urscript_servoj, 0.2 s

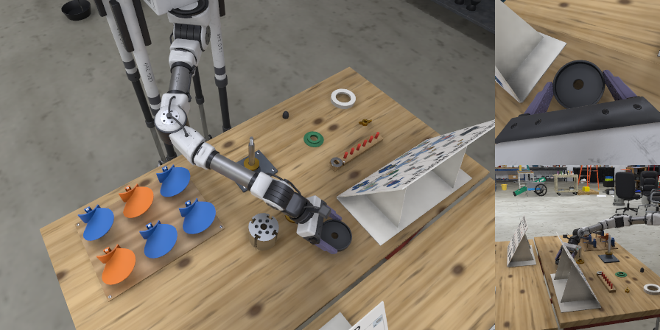R joints 45 81 -92 70 -79 37 -24, 986 8 42, 59 49 -64, 64 -77 0, 92. Torso joints 637. Base. Camera 1177 -411 952, -48 32 -82, 57 82 -1
servoj([0.7852, 1.4181, -1.6113, 1.2257, -1.3796, 0.6423, -0.4177])
rq_move(41)
set_torso([0.637])
set_base([0.000, 0.000, 0.0000])

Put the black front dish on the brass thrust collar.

servoj([0.8937, 1.4897, -1.6161, 1.4070, -1.3936, 0.6587, -0.3232])
rq_move(64)
set_base([0.000, 0.000, -0.0001])
